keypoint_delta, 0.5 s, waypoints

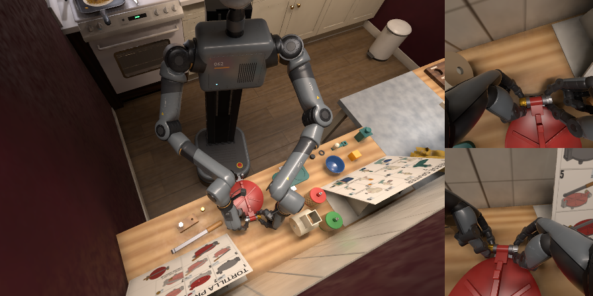R 134 1033 178, 53 83 16, 1 18 -98, 3, tips 15 34 122, 25 63 124, 6 44 71, -13 41 63. L 206 1032 193, -56 75 34, -45 -62 64, 6, tips 17 -31 123, 25 -63 125, 6 -44 75, -13 -40 66. Base. Camera 1070, 3 89 45, 100 -4 0

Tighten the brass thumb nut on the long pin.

R505502483491494529491498539t503516494i498482493m500500495r500501494 L496492517511525463507512467t502480493i498520492m500500495r500500495 B500500500
